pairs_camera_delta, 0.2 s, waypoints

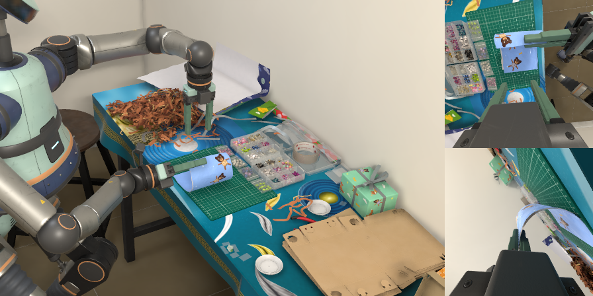R -57 39 1659, 88 -24 40, -35 22 91, 2. L -68 -56 1711, -5 83 56, -88 23 -41, 52. Camera 1808, 4 -83 -56

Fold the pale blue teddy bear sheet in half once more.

R: position x=-8 y=-7 z=+13 rotation rx=-13.1 ry=+3.1 rz=-5.6 grip=-2 | L: position x=+0 y=+0 z=+0 rotation rx=-0.2 ry=+0.0 rz=+0.0
